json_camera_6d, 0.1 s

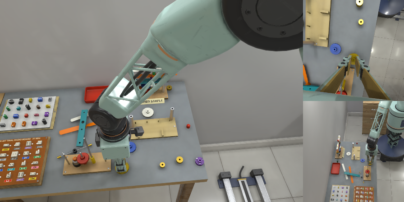R -111 233 901, -1 63 78, 9 77 -63, 17. Base. Camera 879, 1 -63 -78
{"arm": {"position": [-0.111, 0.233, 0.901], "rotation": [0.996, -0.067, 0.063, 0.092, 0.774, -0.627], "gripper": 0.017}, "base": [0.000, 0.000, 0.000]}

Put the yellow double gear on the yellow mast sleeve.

{"arm": {"position": [-0.111, 0.229, 0.897], "rotation": [0.996, -0.067, 0.064, 0.092, 0.774, -0.626], "gripper": 0.000}, "base": [0.000, 0.000, 0.000]}
